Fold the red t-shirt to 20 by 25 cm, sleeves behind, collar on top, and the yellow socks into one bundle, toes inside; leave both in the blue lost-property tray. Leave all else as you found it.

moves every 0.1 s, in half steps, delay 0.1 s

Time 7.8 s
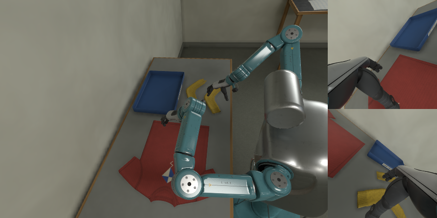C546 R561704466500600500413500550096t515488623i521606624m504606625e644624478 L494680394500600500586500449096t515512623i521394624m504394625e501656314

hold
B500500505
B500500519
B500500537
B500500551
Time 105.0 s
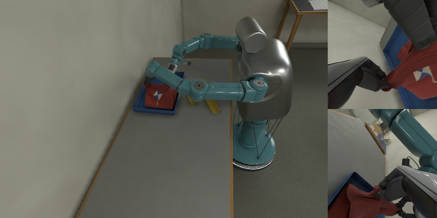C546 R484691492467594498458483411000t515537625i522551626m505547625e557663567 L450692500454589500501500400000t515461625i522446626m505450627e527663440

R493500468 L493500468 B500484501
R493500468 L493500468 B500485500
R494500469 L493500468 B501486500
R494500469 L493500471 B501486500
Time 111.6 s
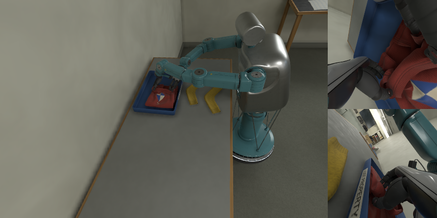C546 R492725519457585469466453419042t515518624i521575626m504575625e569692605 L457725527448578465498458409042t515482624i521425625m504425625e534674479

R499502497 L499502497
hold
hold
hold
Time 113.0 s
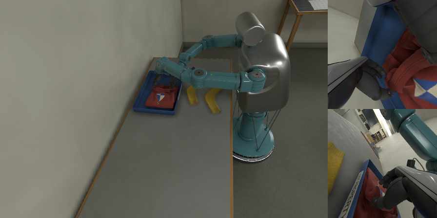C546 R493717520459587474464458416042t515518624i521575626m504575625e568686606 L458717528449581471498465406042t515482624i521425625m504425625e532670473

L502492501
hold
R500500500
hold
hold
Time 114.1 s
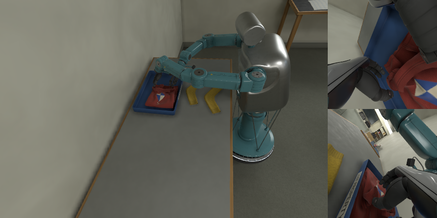C546 R494715522460589477461461417042t515518624i521575626m504575625e568683607 L459714527453583471502468405059t515490625i521416625m504416625e532669471

R513478513505514493500 L503476492508480491500t500517500i500483500m500482500
R513478516506516492500 L503474492508478491500t500513500i500490501
R513480516506516492500 L502476489511476491500i500494500
R514482515506514492500 L505480489511476491500
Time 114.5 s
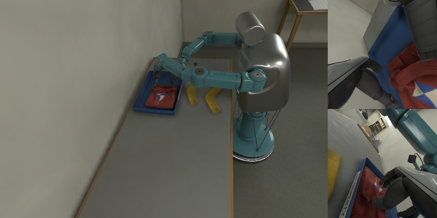C546 R497710525463592485450466420042t515518624i521575626m504575625e569679609 L460709526463588470515474405095t515508624i521399626m504398626e532666470

R514486515506514492500 L503484488511476491500
R513490516506516492500 L503488488511476491500
R513496516504516491500e503482507 L503494488511476491500
R513498516501516491500 L505498486513478492500
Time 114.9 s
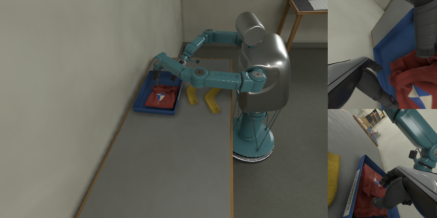C546 R500708529467594492439473425042t515518624i521575626m504575625e570675611 L461707523474593472530481407095t515508624i521398625m504398625e531665467

R515498517500516493500 L505500486515478493500
R516498516499516494500 L505502486516478491500
R514498515498516492500 L503500485516478491500
R513500516498514492500 L503498485515478493500
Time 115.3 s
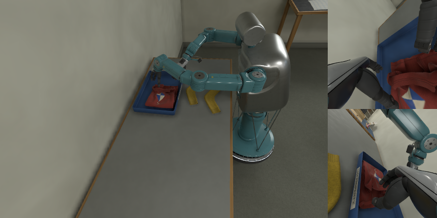C546 R503708532472596495429476434042t515518624i521575626m504575625e571674613 L462707520484596479544488411095t515508624i521398625m504398625e530667460

R515500517500514493500 L503500485515478493500e498498467
R515500517500516493500 L504500483513478492500
R516500516498516492500 L504500483514478490500
R516500516498516492500 L504500483516478491500
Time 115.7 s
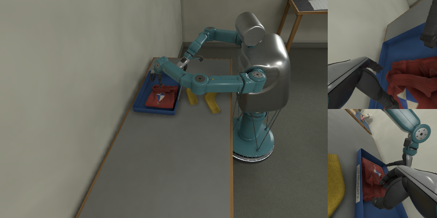C546 R506708536476597497421479442042t515518624i521575626m504575625e572674615 L464707517492599487558494419095t515509624i521398625m504398625e530667453

R516500516500514493500 L504502483515478493500
R515500517500514493500 L504500483515478493500
R516500516500516493500 L504502481515478493500
R516500516498516492500 L504502481515478493500
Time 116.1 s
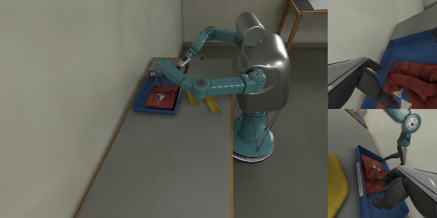C546 R510708540481598499414483451042t515518624i521575626m504575625e573673617 L465707514499600497570499429095t515509624i521398625m504398625e531668446

R514500515498516492500 L504502481516478491500
R515500517500516493500 L505502482516478491500
R516500516500514493500e505488506 L504502481515478493500
R516500516498514492500 L504502481515478493500
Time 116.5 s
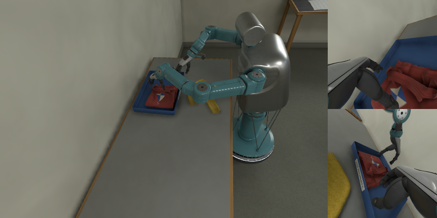C546 R514708543487599500409488462042t515518624i521575626m504575625e574672618 L466708510504600509581502441095t515509624i521398625m504398625e532670439

R516500516498516492500 L504502481514478490500
R516500516500516493500 L504504481514478490500
R516500516500516493500 L505504479515478493500
R516500516500516493500 L505504479515478493500
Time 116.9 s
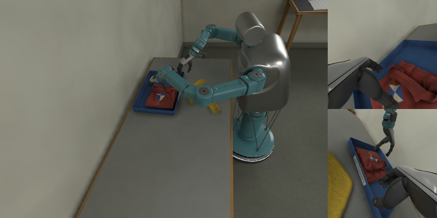C546 R517708546492600500404492473042t515518624i521575626m504575625e575671619 L467708507508598520589502455095t515509624i521398625m504398625e533672433

R516500516500514493500 L505504479515478493500
R516500516498514492500 L503506478515478493500
R514500515498514492500 L504506481513480492500e511500473
R514500512499512494500 L504504483512484493500
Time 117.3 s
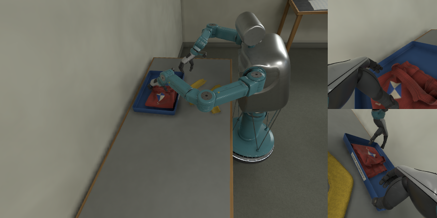C546 R521708550498600500401498483042t515518624i521575626m504575625e576670620 L468709503509594532595501470095t515509624i521398625m504398625e536673427

R510500510501510496500 L502502487508488496500
R507500507501506496500 L502502489505490496500
L501502496
hold
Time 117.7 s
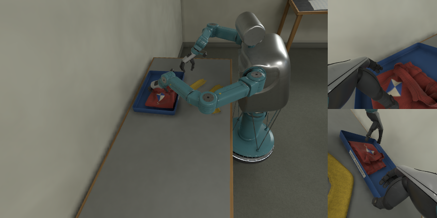C546 R523708551500600500401500488042t515518624i521575626m504575625e577670621 L468709501509593536597500477095t515509624i521398625m504398625e537673424

R500500500
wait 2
L502504501
L502510501497500501500
L502518501493500503500
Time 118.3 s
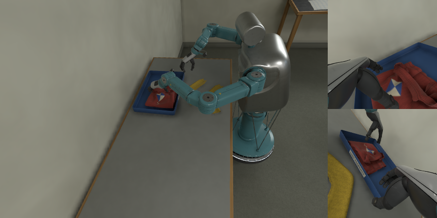C546 R523708551500600500401500488042t515518624i521575626m504575625e577670621 L468710501509593536597500477095t515509624i521398625m504398625e537674424

L504524505491500503500
L503528509489500502500
L502530511489500502500
L504532512488500504500
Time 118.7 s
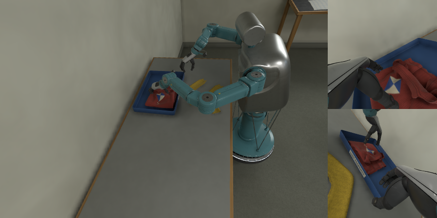C546 R523708551500600500401500488042t515518624i521575626m504575625e577670621 L469715502507595529597500477095t515509624i521398625m504398625e536675426

L505532513488500504500
L504530515492500502500
L505530518494500501500
L505526521
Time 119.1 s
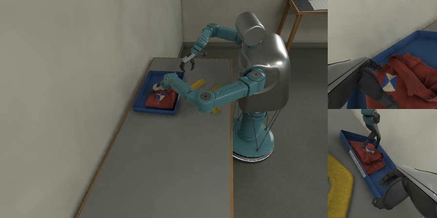C546 R523708551500600500401500488042t515518624i521575626m504575625e577670621 L469722505505597523597500477095t515509624i521398625m504398625e535677430

L506518523
L505508528
L507504532
L507502532e493494522
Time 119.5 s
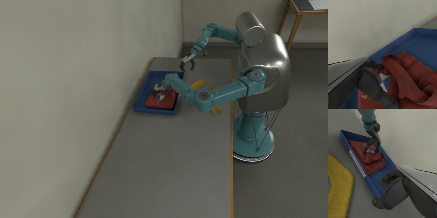C546 R523708551500600500401500488042t515518624i521575626m504575625e577670621 L471725510505597522597500477095t515509624i521398625m504398625e533678434

L508500534
L508498534
L508498534
L507496529
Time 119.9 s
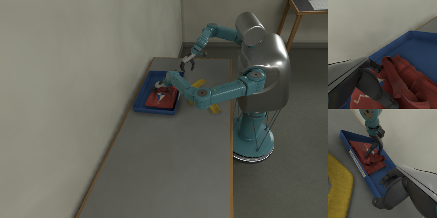C546 R523708551500600500401500488042t515518624i521575626m504575625e577670621 L472725517505597522597500477095t515509624i521398625m504398625e532677439

L506494526
L504494519
L503496514
hold
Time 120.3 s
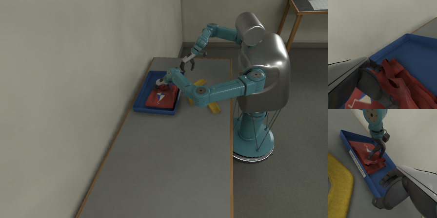C546 R523708551500600500401500488042t515518624i521575626m504575625e577670621 L473724522505597522597500477095t515509624i521398625m504398625e531677442

hold
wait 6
L499500504
L500500510
L501498516
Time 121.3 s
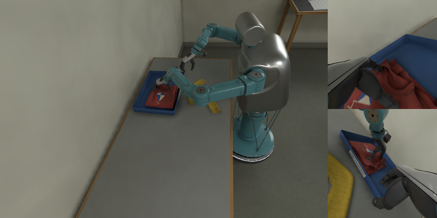C546 R523708551500600500401500488042t515518624i521575626m504575625e577670621 L474724523505597522597500477095t515509624i521398625m504398625e531677443

L500498517
L500498522
L502500526
L502502528
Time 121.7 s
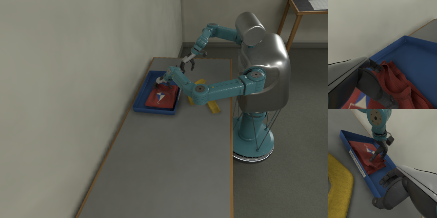C546 R523708551500600500401500488042t515518624i521575626m504575625e577670621 L474724527505597522597500477095t515509624i521398625m504398625e531677447

L504502527
L501502523
L503502521
L501504516
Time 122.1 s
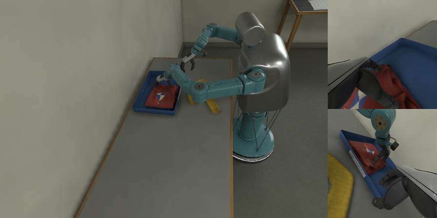C546 R523708551500600500401500488042t515518624i521575626m504575625e577670621 L474724533505597522597500477095t515509624i521398625m504398625e530678452

L502502511
hold
hold
hold
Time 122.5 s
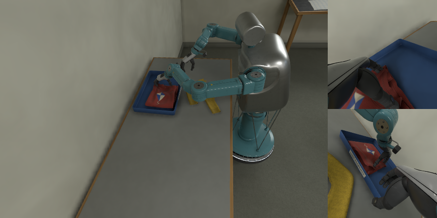C546 R523708551500600500401500488042t515518624i521575626m504575625e577670621 L475725535505597522597500477095t515509624i521398625m504398625e530678453

L500506500497500501500
L500510500492500502500
L500512500489500502500e499490516
L499510502489500502500
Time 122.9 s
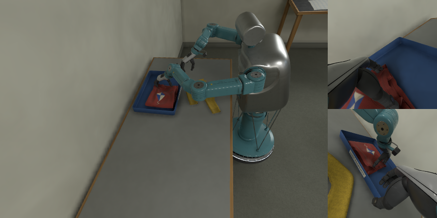C546 R522708551500600500401500488042t515518624i521575626m504575625e577670621 L475726534504598517597500477095t515509624i521398625m504398625e530677455

L501512503489500502500
L502510501491500503500
L500506500493500503500
hold
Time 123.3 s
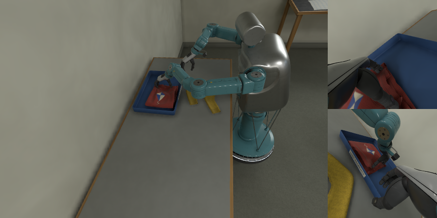C546 R523708551500600500401500488042t515518624i521575626m504575625e577670621 L475728534502599511597500477095t515509624i521398625m504398625e530677458

hold
L500488500
L501476498497500501500
L501462498
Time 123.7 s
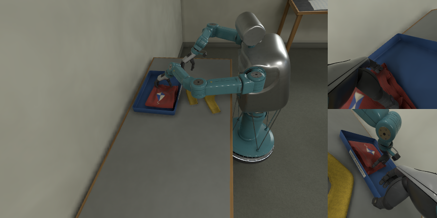C546 R522708551500600500401500488042t515518624i521575626m504575625e577670621 L475726534502600510597500477095t515509624i521398625m504398625e530675458

L502454497494500501500
L504454491494498501500
L507462486494496501500
L508468474496492499500
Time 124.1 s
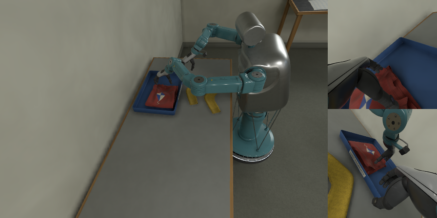C546 R523708551500600500401500488042t515518624i521575626m504575625e577670621 L475717532501600506598500478095t515509624i521398625m504398625e530670457

L512474465496492499500
L516476452497492501500e502480458
L518480442497492501500e504480447
L521484430496492499500
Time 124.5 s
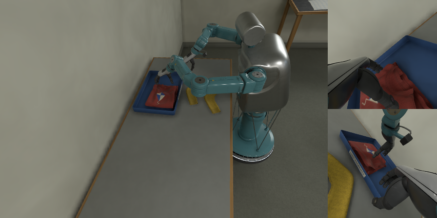C546 R523708551500600500401500488042t515518624i521575626m504575625e577670621 L478712523500600504599500484095t515509624i521398625m504398625e531667448

L524488422496492499500
L524490422496494499500
L524492429496494499500
L519496443
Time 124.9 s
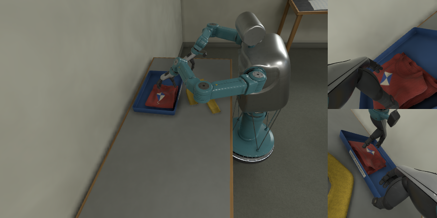C546 R523708551500600500401500488042t515518624i521575626m504575625e577670621 L484710506500600501599500489095t515509624i521398625m504398625e533666434

L514500459498496499500
L506500477498498499500
hold
L500500500
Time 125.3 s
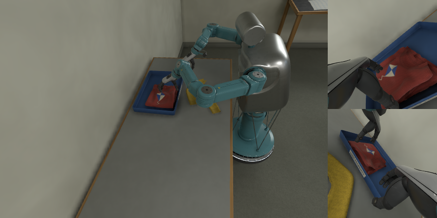C546 R523708551500600500401500488042t515518624i521575626m504575625e577670621 L485709501500600500600500491095t515509624i521398625m504398625e535666429

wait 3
R497500501 B499500500
R494500501 B497500500
R492500502 B496500500
R489500502 B495500500
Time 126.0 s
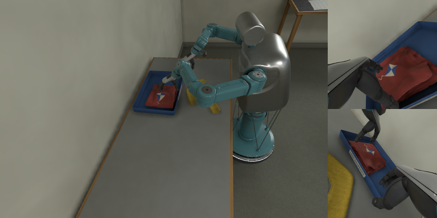C546 R522708551500600500401500488042t515518624i521575626m504575625e578670620 L486710501500600500600500491095t515509624i521398625m504398625e536666429

R486500503 B494500500
R485500504 B492500500
R482500505 B491500500
R479500505 B490500500
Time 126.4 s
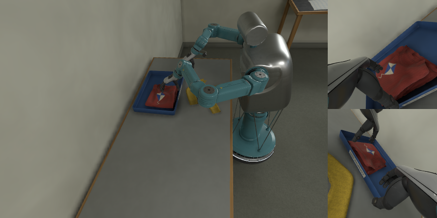C546 R522708551500600500401500488042t515518624i521575626m504575625e580670619 L489710500500600500600500491095t515509624i521398625m504398625e539666428

R477500506 B489500500
R475500505 B488500500
R474500506 B487500500
R471500507 B486500500
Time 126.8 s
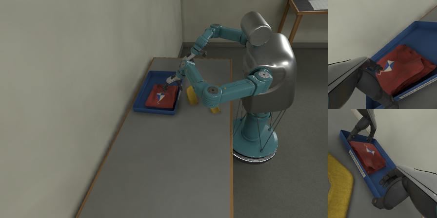C546 R522708551500600500401500488042t515518624i521575626m504575625e584670616 L494710499500600500600500491095t515509624i521398625m504398625e544666427

R470500509 B486500500
R468500507e495494494 B485500500
R468500507 Le500492500 B485500500
R468498507 B484500500
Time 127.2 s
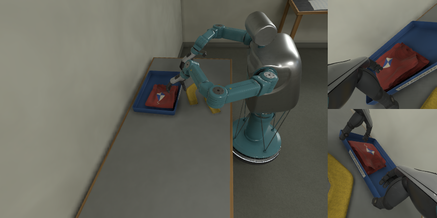C546 R522709551501600500401501488042t515518624i521575626m504575625e589670613 L500710497500600500600500491095t515509624i521398625m504398625e551665425

R466498508 B484500501
R466500508 B484500501
R466500508 B484500500
R464500510 B483500500
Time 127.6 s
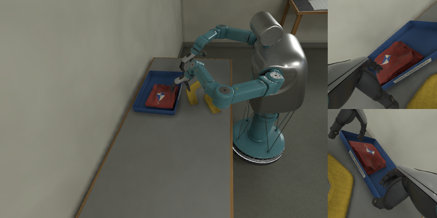C546 R522708551501600500401501487042t515518624i521575626m504575625e594670608 L507709495500600500600500491095t515509624i521398625m504398625e558665423

R467500509 B483500500
R468500507 B484500500
R466500508 B485500500
R467502506 B485500500
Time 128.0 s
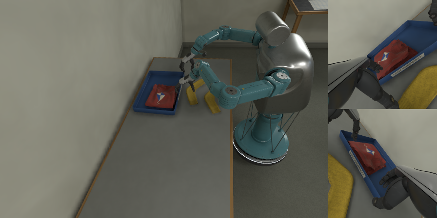C546 R522708551501600500401501487042t515518624i521575626m504575625e599670603 L514709493500600500600500491095t515509624i521398625m504398625e565665422

R470500509 B485500500
R471500507 B486500500
R471500507 B487500500
R474502506 B488500500
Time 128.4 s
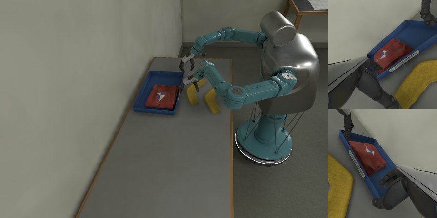C546 R521708551500600500401500488042t515518624i521575626m504575625e603671598 L521709492500600500600500491095t515509624i521398625m504398625e571665420

R477500506 B488500500
R478500504 B489500500
R481500504 B490500500
R482500505 B492500500
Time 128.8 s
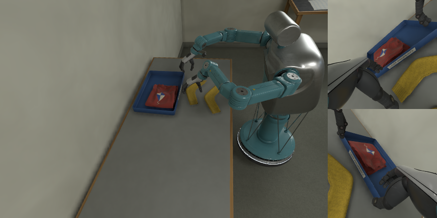C546 R521708551500600500401500488042t515518624i521575626m504575625e606671593 L526709491500600500600500491095t515509624i521398625m504398625e576665419

R485500504 B493500500
R488500504 B494500500
R489500502 B495500500
R492500502 B497500500
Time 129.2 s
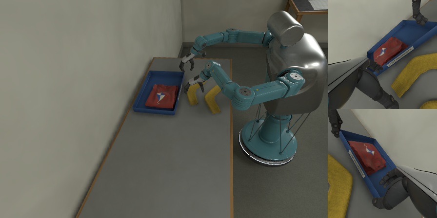C546 R521708551500600500401500488042t515518624i521575626m504575625e608671590 L529709490500600500600500491095t515509624i521398625m504398625e579665418

B498500500
R497500501
hold
hold
